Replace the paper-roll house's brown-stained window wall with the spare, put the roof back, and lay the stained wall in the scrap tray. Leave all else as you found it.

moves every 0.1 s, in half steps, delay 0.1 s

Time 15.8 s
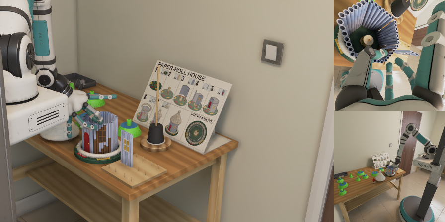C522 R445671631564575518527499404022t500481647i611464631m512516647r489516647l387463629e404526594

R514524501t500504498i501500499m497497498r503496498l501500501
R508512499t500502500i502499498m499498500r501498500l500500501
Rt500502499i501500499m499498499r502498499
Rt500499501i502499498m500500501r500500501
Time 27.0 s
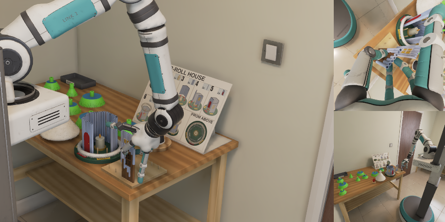C522 R479673589453574548570498571026t500478647i608465634m513517647r488517646l392464633e474530547

R518430498t500495500l498500498
R526428521i504499496l498499498
R529440547498500500500m501501500
R522470572
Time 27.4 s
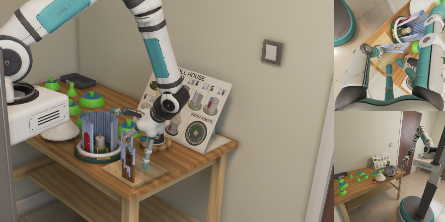C522 R485658594453574548571499571039t500472647i608465634m516523647r483522646l394465635e468522547

R507500586498500502500
R484524574
R467536552i504499497
R469534525
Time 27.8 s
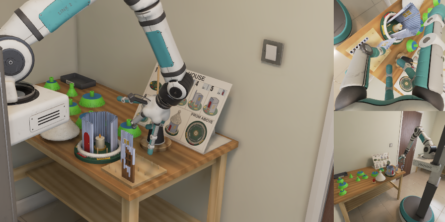C522 R484660609452574547570500571040t500472647i608465634m516523647r483522646l394465635e467527556

R479524508
R490512501500500500500i503499497
R496504498
hold
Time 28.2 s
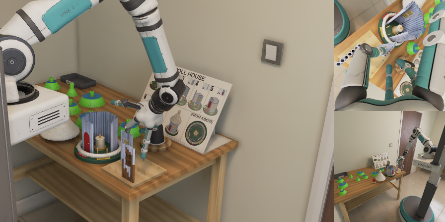C522 R480665611452574547570500571040t500472647i612464630m516523647r483522646l394465635e468529559

hold
R492510503t500502500m499498500r501500500l494498494
R485524510t500505500m497496500r503497500
R482534516t500508500m495493500r505494500
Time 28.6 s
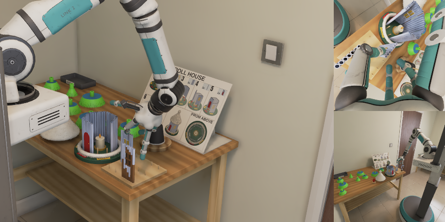C522 R478668612452574547570501571037t500474647i613464629m516522647r484522646l393465634e468530560

R482534516t500505500m497496500r506491500
R483530514t500505500m497495500r503496500
R487524511t500505500m497496500r503496500
Rt500503499m498498499r501499499
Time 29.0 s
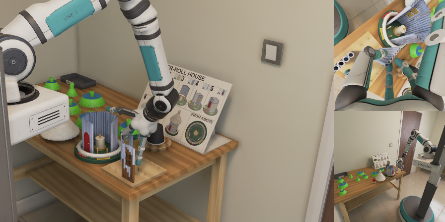C522 R475675616452574547570500571022t500481647i613464629m512516647r489516647l392465634e469536564

R498502498t500506497i497501503m497495497r503496498l497499497
Rt500501500i500499500m499498500r501498500l495499496
Rt500502499i499500500m499498499r501498499l496499496
Rt500498501i501499499m501501501r499501501l495499495
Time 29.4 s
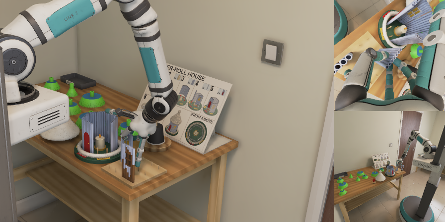C522 R475676616452574547570500571016t500485646i612463630m510513646r490513646l391465633e470536564

Rt500502501i501500499m499499501r501498501
Rt500502501m498498501r502498501
Rt500503501r502497501
Rt500505500m497496500r503496500
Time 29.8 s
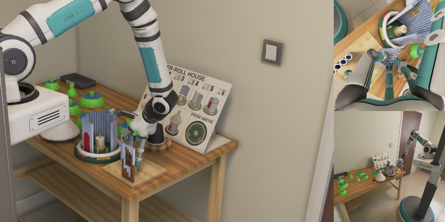C522 R475676616452574547570500571012t500486646i612463629m508512647r492511647l391465633e470536564

Rt500505500m497496500r503496500
Rt500501500m497495500r504495500
Rt500503498m498497498r502497498l496499497
Rt500507495i496501503m496495495r504494495l499499499
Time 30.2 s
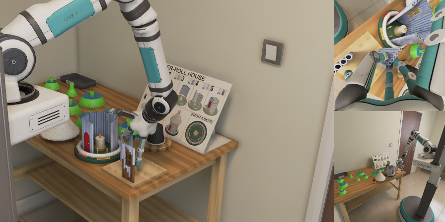C522 R475676616452574547570500571008t500487648i613463629m507509648r493509648l391465633e470536564

Rt500512493i494502505m495494494r505493494l502500502
Ri494502505l507502505
Ri494502505m495493496
Ri494502505r505492495l507502505
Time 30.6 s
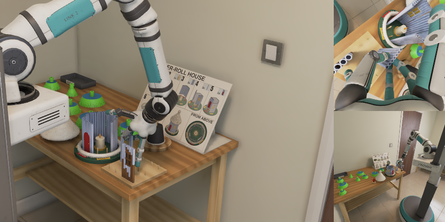C522 R475676616452574547570500571006t500489646i605466635m507510647r493509647l398467639e470536564

Ri494502504m495492495l503501502
Ri494502504
Ri494502504
R498490500i493502504l497499498
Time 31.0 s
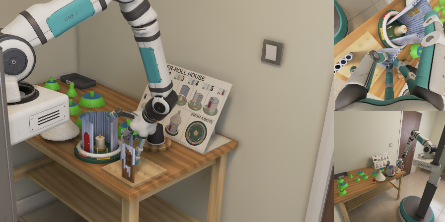C522 R475676616452574547570500571006t500489646i599468639m507509647r493509647l403469642e470536564

R498482500i493502504
R500470498i493502504
R500462498i494502503
R500462498
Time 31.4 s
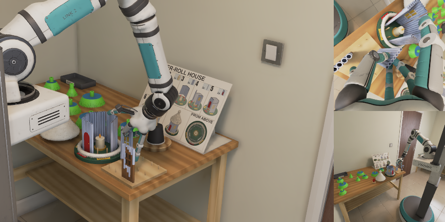C522 R475670616452574547570500571006t500489646i591470644m507509647r493509647l402468641e467531563

R498468498
R498480498
hold
hold
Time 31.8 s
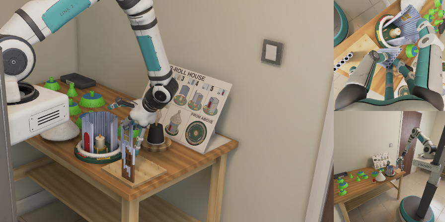C522 R475666616452574547570500571006t500489646i589471645m507509647r493509647l402468641e465528562

hold
hold
R500478500500502500500
R498454502500506500500
R497432510500520498500
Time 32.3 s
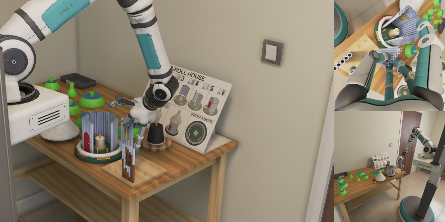C522 R475659617454575549573500568006t500489646i589471645m507509647r493509647l402468641e463524560

R496420521502534500500
R493426527502546500500
R491440529500554500500
R487452528500556500500
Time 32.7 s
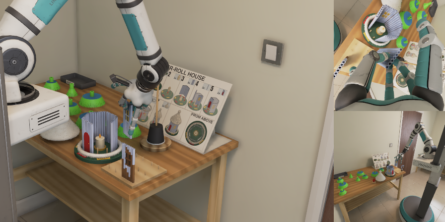C522 R474644624476575562593500537006t500489646i589471645m507509647r493509647l402468641e450510556

R484464522502556500500
R484474516502554500500
R483480512500550500500
R483484510500546500500
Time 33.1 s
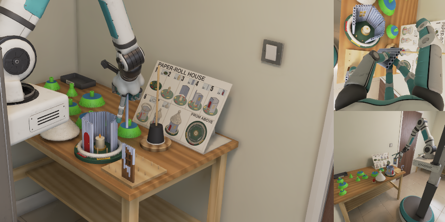C522 R471640627499575567600500502006t500489646i589471645m507509647r493509647l402468641e438502554

R485488506502542500500
R484492502502540500500
R484494502500538500500
R484494500500534500500
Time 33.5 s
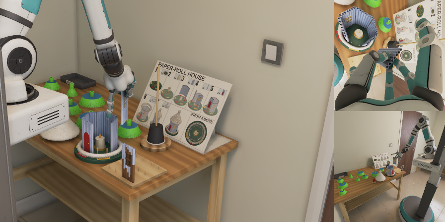C522 R468638629519574564596500472006t500489646i589471645m507509647r493509647l402468641e429499554

R484498498502532500500
R484500498502534500500
R483500496500534500500
R481502496500534500500
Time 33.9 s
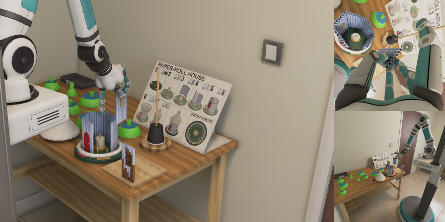C522 R465638629534574558586500449006t500489646i589471645m507509647r493509647l402468641e423498556

R479504494500534500500
R479508492500534500500
R477512490502536500500
R473514491502540500500
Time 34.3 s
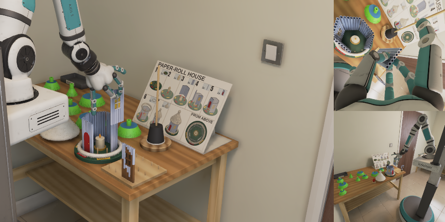C522 R460640627548574547570500429006t500489646i589471645m507509647r493509647l402468641e417500561

R467524489500544500500
R463536488500550500500
R461550490500548500500
R462564498500542500500
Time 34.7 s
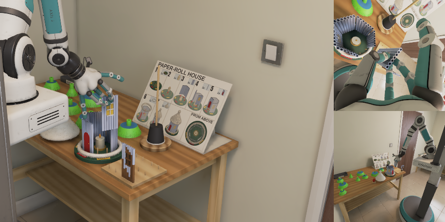C522 R452648625561574528541500409006t500489646i589471645m507509647r493509647l402468641e410506574

R472566503500530500500
R485552506500514502500t500509495m496492495r505491494
R494532505500504502500
R498512500
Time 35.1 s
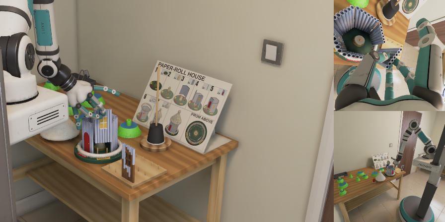C522 R448660627565574518528500404006t500489646i589471645m507509646r493509647l402468641e406516586

hold
hold
R502498498
hold
